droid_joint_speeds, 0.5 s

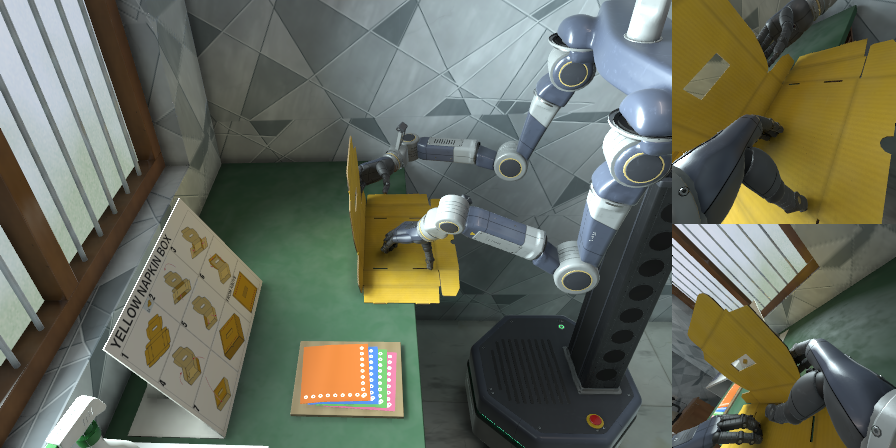R joints 11 23 8 63 83 -69 -9, 582 -113 898, 2 99 -14, 100 -1 3, 66, tips 15 7 125, 21 86 125, 4 88 125, -12 88 121, -27 88 110. L joints -9 13 0 97 21 -77 -30, 477 66 815, 0 -5 -100, -76 65 -3, 96, tips 14 11 122, 21 -106 124, 5 -106 125, -13 -107 122, -28 -104 102. Torso joints 573. Base. Camera 560 1091 1730, 8 -78 -62, -100 -6 -6

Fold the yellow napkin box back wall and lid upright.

[-0.01, -0.02, 0.00, 0.03, 0.00, 0.03, -0.05, 0.22, 0.000, -0.016, 0.000, 0.001, 0.018, 0.000, 0.000, 0.013, 0.000, 0.000, 0.017, 0.000, 0.001, 0.011, -0.006, 0.00, 0.01, 0.00, 0.00, 0.00, 0.00, 0.00, 0.00, 0.002, -0.002, 0.001, 0.000, 0.000, 0.000, -0.002, -0.001, 0.000, 0.000, 0.000, 0.000, 0.000, 0.000, 0.000, 0.000, 0.000, 0.000, 0.000]
